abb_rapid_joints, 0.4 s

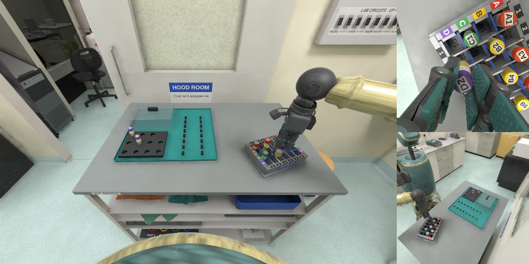R joints 113 59 80 125 105 91 -10, 580 -224 146, 0 0 -100, 97 -25 0, 19. Torso joints 557. Head 11 42. Camera 133 15 553, 73 14 -66, 19 -98 0
MoveAbsJ [112.9,58.6,80.3,125.3,105.1,91.3,-9.6], vmax, fine, tool0;
g_MoveTo 19.2;
Set_torso [557.1];
Set_head [10.7,41.6];

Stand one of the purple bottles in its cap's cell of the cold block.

MoveAbsJ [112.1,59.0,79.8,125.9,103.9,89.8,-9.5], vmax, fine, tool0;
g_MoveTo 15.6;
Set_head [10.8,41.6];
